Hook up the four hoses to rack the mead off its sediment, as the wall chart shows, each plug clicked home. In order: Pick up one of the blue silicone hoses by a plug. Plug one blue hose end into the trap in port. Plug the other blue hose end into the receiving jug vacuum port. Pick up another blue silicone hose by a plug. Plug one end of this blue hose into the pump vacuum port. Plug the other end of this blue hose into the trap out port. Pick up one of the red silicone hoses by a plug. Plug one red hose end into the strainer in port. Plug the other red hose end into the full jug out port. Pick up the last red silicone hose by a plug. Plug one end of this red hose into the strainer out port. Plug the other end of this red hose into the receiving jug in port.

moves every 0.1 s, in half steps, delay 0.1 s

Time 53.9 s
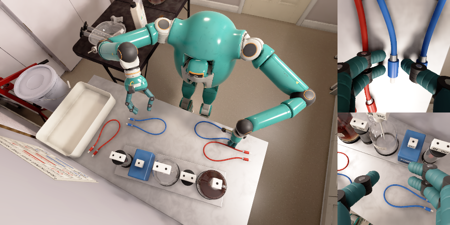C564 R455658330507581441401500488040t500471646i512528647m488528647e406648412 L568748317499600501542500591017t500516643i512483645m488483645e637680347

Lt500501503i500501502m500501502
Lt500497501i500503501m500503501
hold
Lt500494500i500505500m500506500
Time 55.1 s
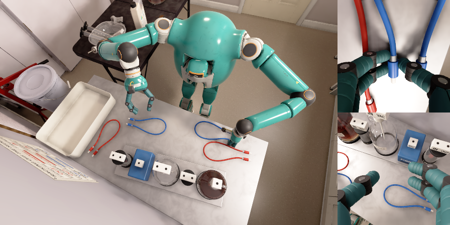C564 R455658330507581441401500488040t500471646i512528647m488528647e406648412 L568748317499600501542500591009t500513646i512487647m488486647e637680347

hold
hold
hold
hold
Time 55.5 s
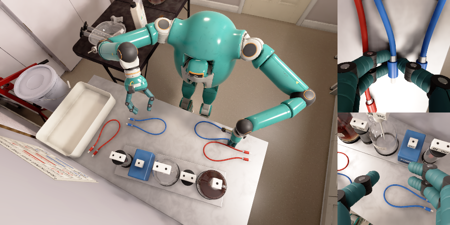C564 R455658330507581441401500488040t500471646i512528647m488528647e406648412 L568748317499600500542500591008t500512645i512488646m488486647e637680347

L494478502499498502500
L484452502497498503500
L471434500491498506500
L461426500487494514500
L454418500482492517500
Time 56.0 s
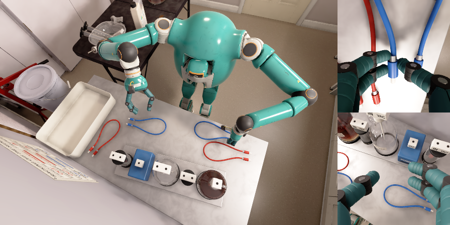C564 R455658330507581441401500488040t500471646i512528647m488528647e406648412 L564739317496600497540504591008t500512645i512488646m488486647e636677346

L450414499480492520500e498468492
L448412497481490522500
L446412498481488522500
L446412498481486524500
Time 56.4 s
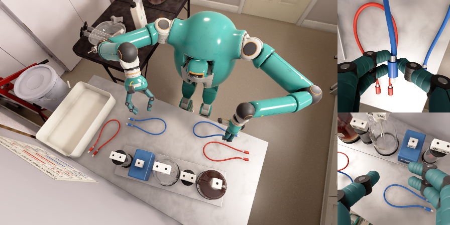C564 R455658330507581441401500488040t500471646i512528647m488528647e406648411 L553720316482597483532522592008t500512645i512488646m488486647e636671345

L446414498484486525500
L448412499486486524500
L450412499486484526500
L451410501487484528500
